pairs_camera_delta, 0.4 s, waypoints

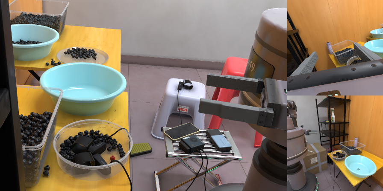R 123 -6 611, -96 -16 23, 28 -41 87, 110. Camera 634, 10 -87 -48

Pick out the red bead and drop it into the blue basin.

position x=-8 y=+68 z=+37 rotation rx=-0.1 ry=+0.0 rz=-0.1
